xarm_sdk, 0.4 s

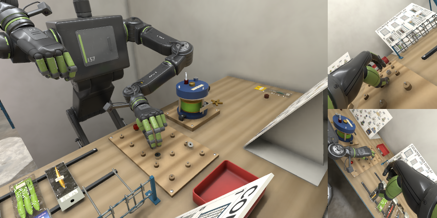R 385 -241 244, 0 0 -100, 91 42 0, 13, tips 18 27 106, 18 67 108, 6 43 74, -10 40 66, -22 39 60. L 554 -90 41, 65 -18 -74, -71 19 -68, 32, tips 15 -21 125, 24 -67 125, 7 -67 125, -10 -40 66, -21 -39 59. Base. Camera 919 -343 408, -67 55 -49, 66 75 -7
right.set_servo_cartesian([385.3, -241.0, 243.5, -179.8, -0.2, 114.8])
right.set_gripper_position(119)
right.move_thumb(17.7, 26.8, 106.4)
right.move_index(17.5, 67.2, 108.1)
right.move_middle(6.4, 43.4, 74.0)
right.move_ring(-10.0, 40.3, 66.1)
right.move_little(-21.6, 38.7, 59.7)
left.set_servo_cartesian([553.7, -90.2, 40.7, -137.5, -0.3, -105.0])
left.set_gripper_position(280)
left.move_thumb(15.2, -20.6, 124.9)
left.move_index(23.7, -67.0, 125.4)
left.move_middle(6.5, -67.4, 125.3)
left.move_ring(-9.7, -40.1, 65.8)
left.move_little(-21.2, -39.3, 59.2)
base.move(0.0, 0.0, 0.0)

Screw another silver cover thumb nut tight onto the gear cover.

right.set_servo_cartesian([385.3, -241.1, 243.6, -179.8, -0.1, 114.8])
right.set_gripper_position(120)
right.move_thumb(17.6, 26.1, 106.5)
right.move_index(17.2, 67.7, 108.0)
right.move_middle(6.4, 43.7, 73.6)
right.move_ring(-10.0, 40.2, 65.8)
right.move_little(-21.2, 38.8, 59.0)
left.set_servo_cartesian([557.4, -90.6, 55.2, -147.2, -1.2, -101.5])
left.set_gripper_position(261)
left.move_thumb(15.2, -24.6, 124.3)
left.move_index(24.1, -67.3, 125.8)
left.move_middle(6.1, -67.9, 125.3)
left.move_ring(-9.7, -40.2, 65.8)
left.move_little(-21.7, -39.3, 58.8)
base.move(0.0, 0.1, 0.0)
